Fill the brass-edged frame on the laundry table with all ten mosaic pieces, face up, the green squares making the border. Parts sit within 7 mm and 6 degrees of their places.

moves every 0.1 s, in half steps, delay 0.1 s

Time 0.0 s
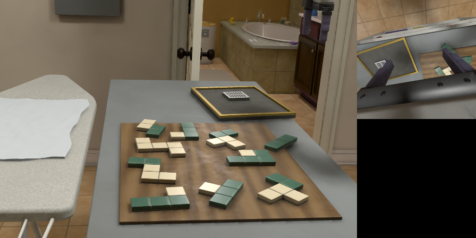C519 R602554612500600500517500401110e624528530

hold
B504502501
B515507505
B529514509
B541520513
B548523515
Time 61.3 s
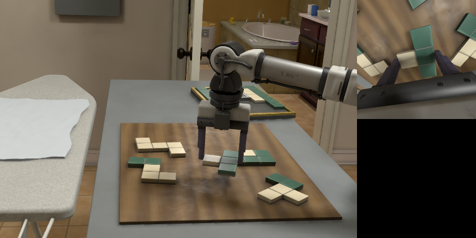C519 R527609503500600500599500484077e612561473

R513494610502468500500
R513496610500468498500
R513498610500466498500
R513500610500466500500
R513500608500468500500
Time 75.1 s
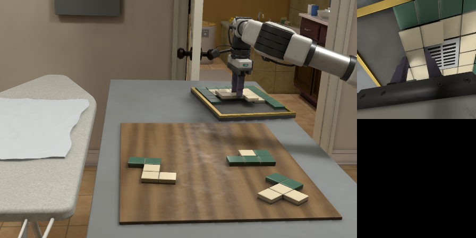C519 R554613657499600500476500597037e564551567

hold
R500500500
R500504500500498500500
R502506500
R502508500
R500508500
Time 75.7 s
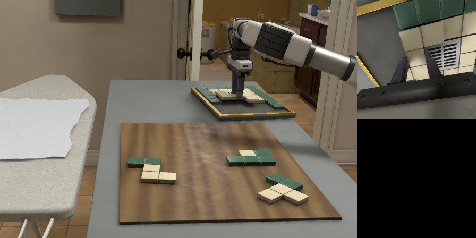C519 R554614657499600500475500597037e564551567

R500508500
R500508500
R500508500
R500506500
hold
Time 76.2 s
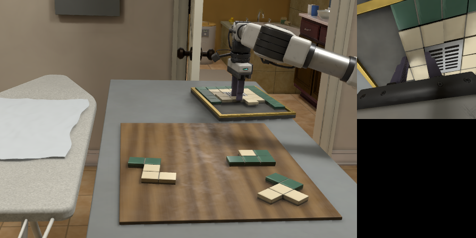C519 R554617657499600500475500597037e564552567

R500500500
hold
hold
R500500500500500500510
hold
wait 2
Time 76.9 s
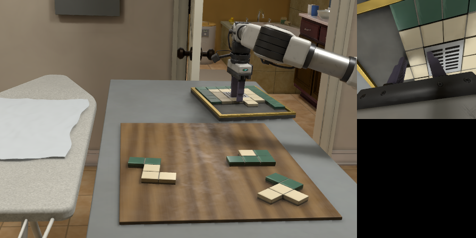C519 R554617657499600500475500597047e564553567

R500494500
R500484500
R500478492500498500540
R501478478500496500540
R501480458500494500531
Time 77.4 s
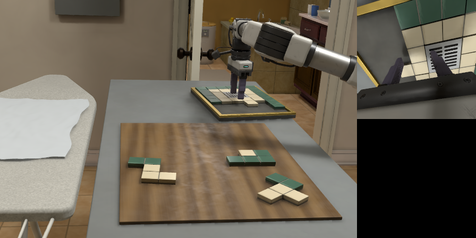C519 R554614656499600500474500597068e564551566

R504482436500492500500
R505486418500492498500
R505490404500492498500
R505494394500492500500
R505496388498490500500e511512390
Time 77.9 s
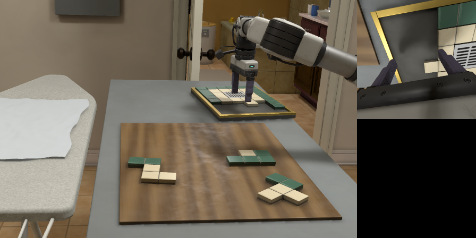C519 R555610635499600501467499594092e565546548

R506498386498490498500e513532390
R505500388500490498500e523526391
R505500388500492500500
R506500386498492500500
R506502386498490498500
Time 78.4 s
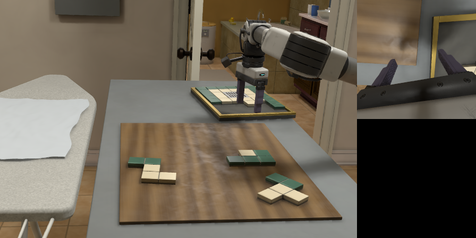C519 R557609604499600501459499591092e571550517

R505502388498490498500
R505500388498492498500
R505500388500492500500
R505500388500490500500e579518418
R505500388498490498500
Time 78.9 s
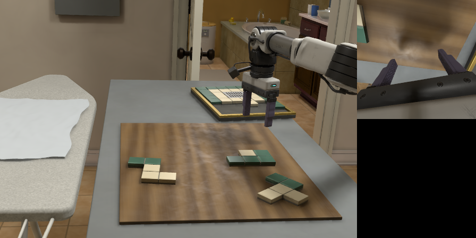C519 R559609573499600501451499587092e590551491

R505500390498492498500
R505500390500492500500e596500441
R505500388500490500500e598496451
R505500388498490500500e593506457
R503500388498490500500
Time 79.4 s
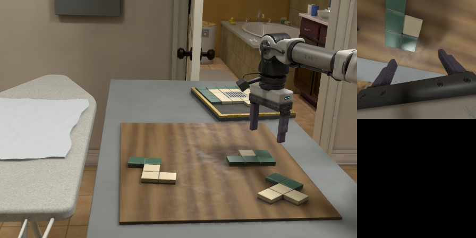C519 R561609542500600501444499583092e615553473

R503502388500490500500
R505504390500492500500
R505506392498492500500
R503510400498490500500
R503516412500490500500
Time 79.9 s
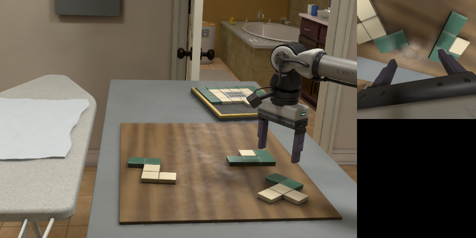C519 R562610512500600500437500577092e637558465

R504518430500492500500
R502518450498494500500
R501514472498496500500
R500508488
hold
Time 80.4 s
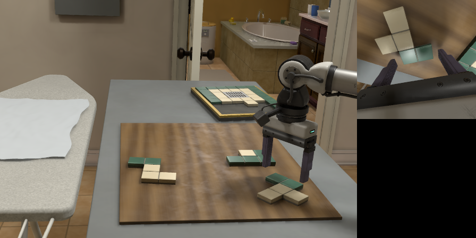C519 R563615498500600500432500574092e646561464

hold
hold
hold
R498512500
R498524500
R498524500
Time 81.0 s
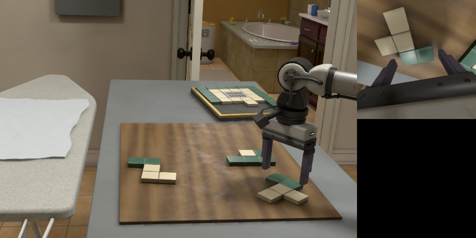C519 R563617498500600500432500574092e646562464

R500518498
R500510500
hold
hold
R500500500500498500473
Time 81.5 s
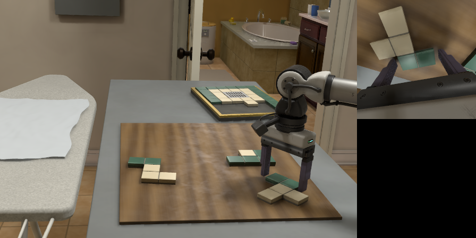C519 R563620498500600500432500574092e646564464

hold
hold
hold
hold
hold
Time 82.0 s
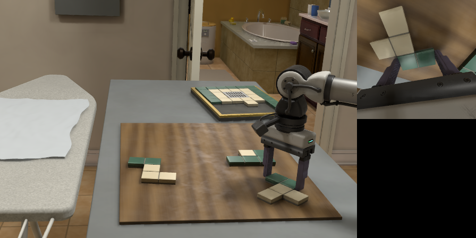C519 R563620498500600500432500573077e646563464

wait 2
R500486500e498502500
R500472502500502500500
R502464512500510500500
R505462526498518500500
R509466544498528500500
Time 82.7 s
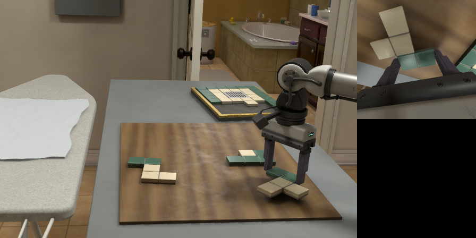C519 R563615499500600500434500575077e646562464

R512472560500536500500
R514478576500538498500
R513482588500538500500
R515490595500538500500
R517494595500538500500
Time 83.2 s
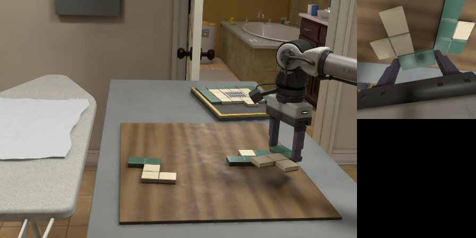C519 R565608517500600499461501592077e639558465

R517498597500538500500
R517498597502538500500
R517498597502538500500e425500524
R517500595500538500500
R517500595500538500500
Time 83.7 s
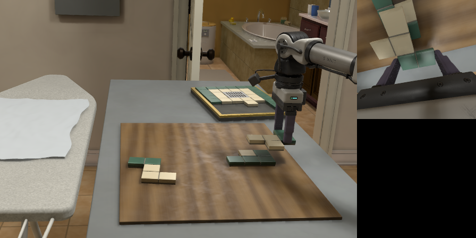C519 R570607543500600500497500600077e621556470

R515498597500538500500
R515498597500538500500
R517500597500538500500
R517500595500538500500
R515498595502538500500
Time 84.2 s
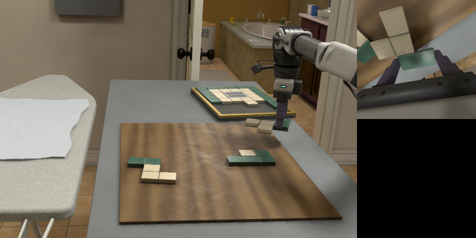C519 R574608570500600499533501595077e598552483

R515498597502538500500e421500582
R515498597500538500500
R515500597500538500500
R517498597502538500500
R517500597502538500500
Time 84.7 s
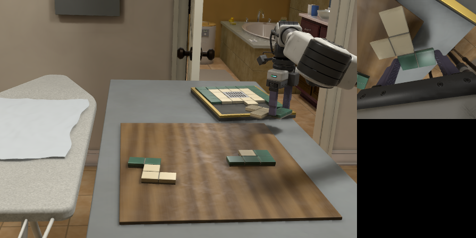C519 R578608596500600499564501577077e577551507

R515500595502538500500
R515504595500538500500
R515508591500538500500
R514512580502538502500
R510514568502538500500
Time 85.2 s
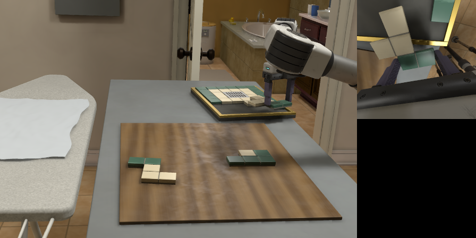C519 R583609623501600499587500549077e565551535

R508516552502532500500
R505516534502522500500
R502510516500512500500
R500502504500504500500
hold
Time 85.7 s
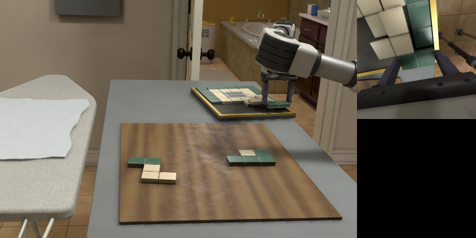C519 R584613635500600499597500525077e563554548

hold
R502500500
R502504500
R502506500
R502506500
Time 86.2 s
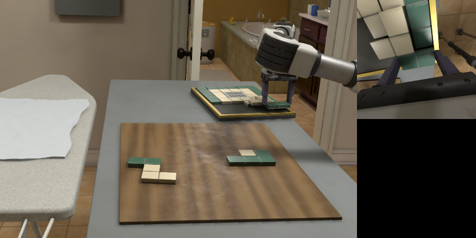C519 R585614635500600499597500525077e562554548

R502508500
R500508500
R500508500
R500508500
R500508500
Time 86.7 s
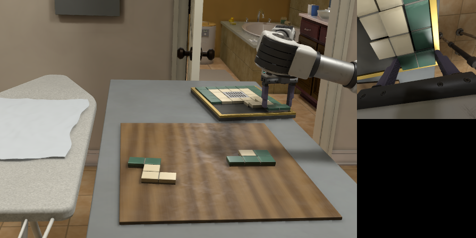C519 R585616635500600499597500525077e562555548

R500508500
R500506500
hold
R500500500
hold
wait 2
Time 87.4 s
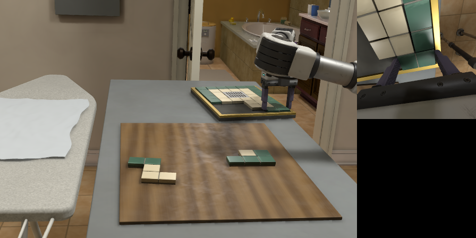C519 R585618635500600499597500525077e562556548

R502500500500500500510
hold
hold
hold
R500498500
R500490500
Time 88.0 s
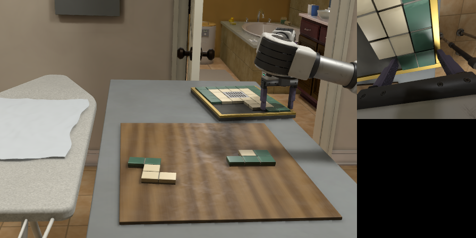C519 R585618635500600500597500525087e562556548

R500480498500498500504e500498498
R496476488500492500500
R489476472500482500500
R481478451500472500500
R476482433500466500500
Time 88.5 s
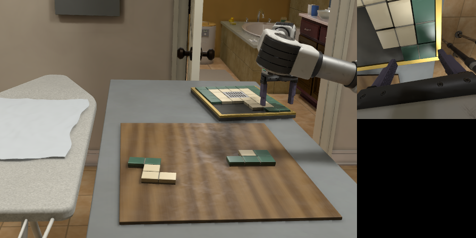C519 R583612631500600500594500534091e563555544

R473486417500464500500
R467490405498464500500
R465494399498462500500
R465496397500462500500
R465500397500464500500
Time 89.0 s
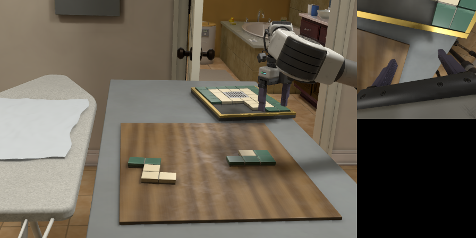C519 R575609606500600500577500564091e570552519

R463500397498464500500e557510404
R463500397498462500500
R463500397500462500500
R463500397500464500500
R463500397498464500500
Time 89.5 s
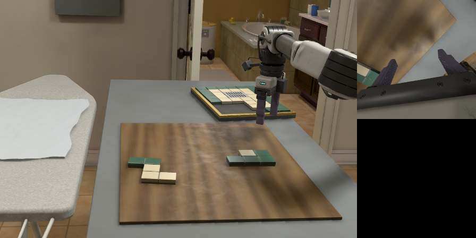C519 R565609578500600501550499587091e587554492

R463502397498462500500
R463504399500462500500
R465506399500464500500
R467508403498464500500e557510464
R469510413498464502500e547510473
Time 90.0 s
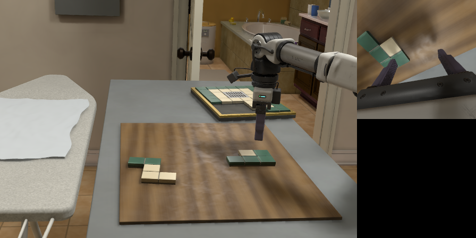C519 R556610549501600501517499599091e606556476

R472516427498464502500e537510479
R480518445500470500500
R487518464500478500500
R495512482500488500500
hold
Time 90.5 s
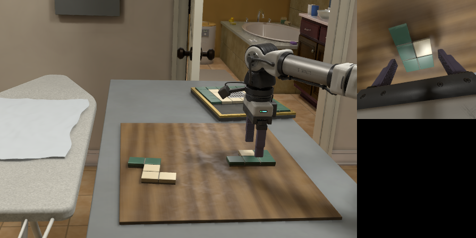C519 R551615534500600500490500599091e615559471

hold
hold
hold
R498510502498500500500
R498522502498500502500
R498524500
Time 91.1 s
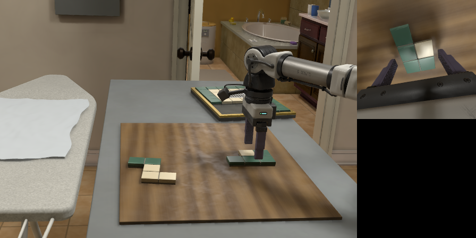C519 R550616533500600499489501599091e615560471

R500520500
hold
hold
R500500500500500500473
hold
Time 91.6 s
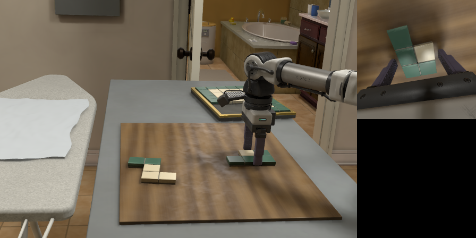C519 R550620534499600499489501599091e615561471

hold
hold
hold
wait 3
R500488500
R500474502
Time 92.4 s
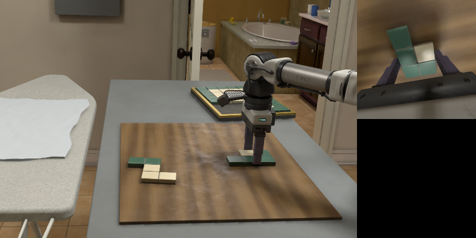C519 R550620533499600499489501599078e615561471

R500464512498508500500
R499460528498518500500
R497464548500528500500
R496470564500534500500
R496478580500536498500
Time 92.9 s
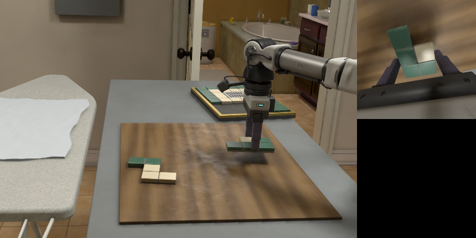C519 R550612538499600499498501600078e611557474

R495484590500538498500
R495490596502538500500
R495494600502538500500
R495496600500536500500e428504562
R495498600500536500500
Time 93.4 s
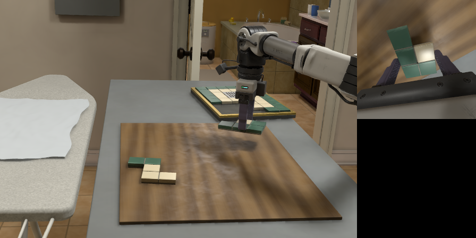C519 R548608564500600499536501593078e593555486

R495498600502538500500
R495498600502538500500
R495498600500536500500
R495498600500536500500
R495500600502536500500
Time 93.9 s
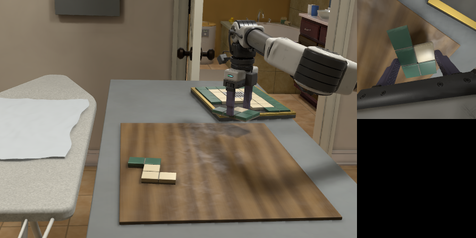C519 R546608592500600499566501575078e575555507

R495502600502538502500
R495504598500538502500
R495506594500536500500
R497510584502536500500
R498514572502536500500
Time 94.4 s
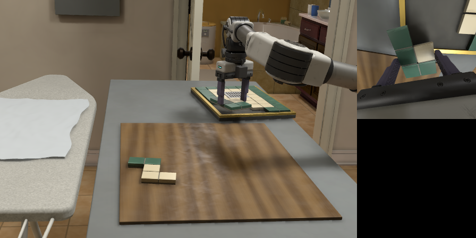C519 R545609619500600499588500547078e565556531

R496516552500530500500
R497516534500522500500
R499510518502512502500
R500502506
R500498500500500500500
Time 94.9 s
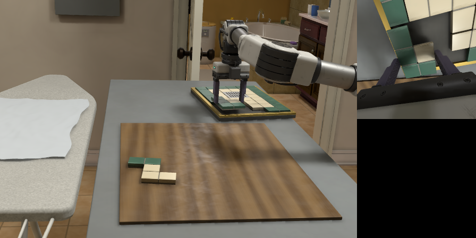C519 R544613631500600500597500525078e562560543

hold
hold
R500502498
R502504498
R502506500
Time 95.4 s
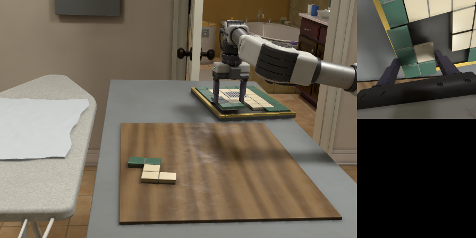C519 R544613631500600500597500525078e562560543

R500508500
R500508500
R500508500
R502508500
R502508500
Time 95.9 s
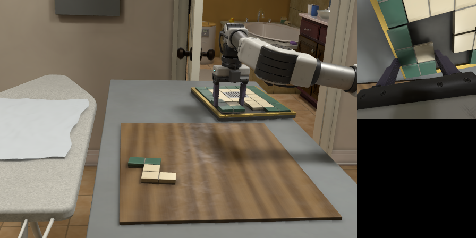C519 R544616631500600500597500525078e562561543

R500508500
R500508500
hold
hold
hold
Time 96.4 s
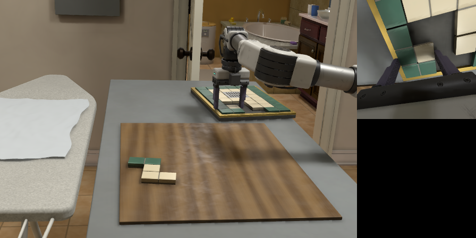C519 R544618631499600500597501525078e561562543

hold
R502500500500500500510
R502500500500500500509
hold
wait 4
R500490500
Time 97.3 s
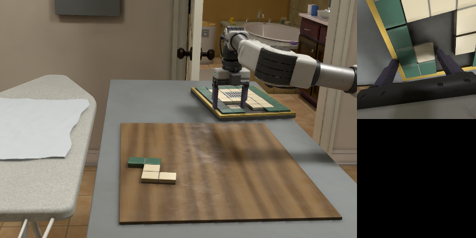C519 R545618631499600500597501525087e561562543

R498480498500500500465
R494474488
R487476474500502500500
R477478451500504500500
R468482433500506500500
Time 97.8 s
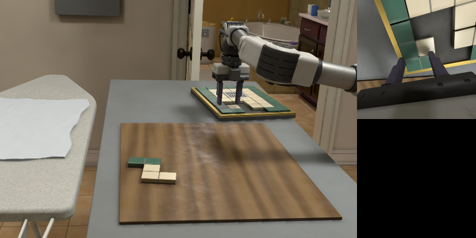C519 R543613629499600500597501524052e562560540

R460486419500506500500
R457490409500506500500e516508432
R455492401500506498500
R453496398498506500500
R451498398498506500500
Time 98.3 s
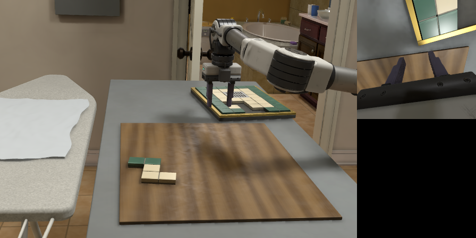C519 R533610606500600501598500519052e567560522

R451500398500506500500
R451500398500506500500
R451500398500506500500
R451500400500506500500
R451500400498506500500
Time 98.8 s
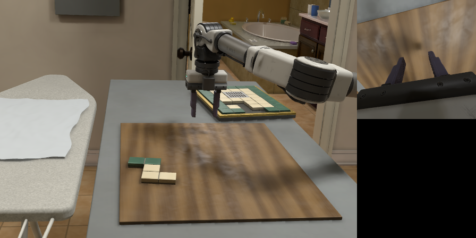C519 R520609578500600500599500513052e574562506

R451500398498506500500
R451500398500506500500
R451500398500506502500
R451500398498506502500
R451500398498506500500
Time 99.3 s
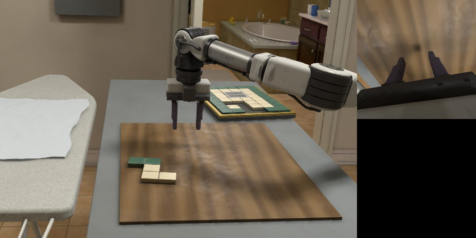C519 R507609550500600500600500507052e580563498

R451502398500504500500
R453506400500506502500
R455508405500506502500
R459512415498506500500
R464518429498506500500
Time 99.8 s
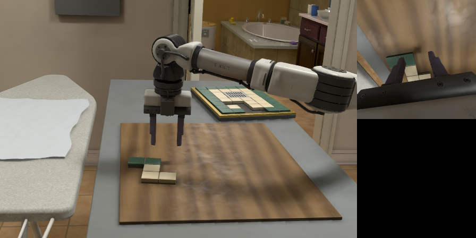C519 R494611522500600501600500502052e580564497

R472522447
R481520465500504502500
R491512484
hold
R500500500
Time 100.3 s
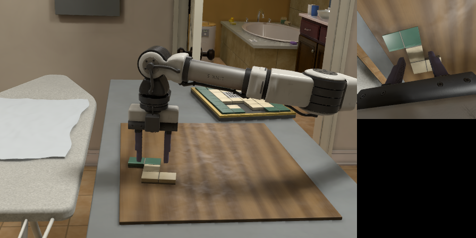C519 R488615509500600500600500497052e577566500

hold
hold
R500510500
R500520502
R500524500
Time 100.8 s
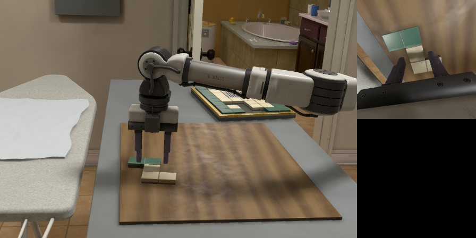C519 R488616509500600500600500497052e578567500

R500520500
R500512500
hold
hold
R500500500500498500473
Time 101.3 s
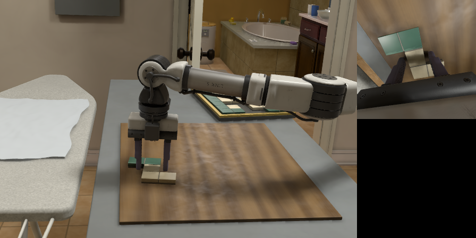C519 R488620509500600500600500497052e578569499

hold
hold
hold
hold
hold
